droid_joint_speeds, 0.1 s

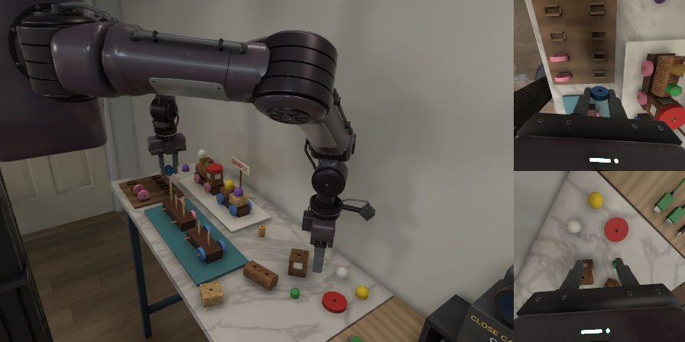R joints 92 49 -125 84 -56 4 -7, 500 -332 87, 0 0 -100, -73 -69 0, 57. L joints 85 58 -116 117 -63 -16 49, 366 240 102, 1 1 -100, 99 -12 1, 30. Torso joints 854. Base. Camera 10 -756 604, 53 73 -43, 82 -57 4

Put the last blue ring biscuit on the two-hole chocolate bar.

[0.00, 0.00, 0.00, 0.00, 0.00, 0.00, 0.00, 0.48, 0.19, -0.22, 0.15, 0.31, -0.35, 0.12, -0.10, 0.74, 0.000, 0.000, 0.000, 0.00]
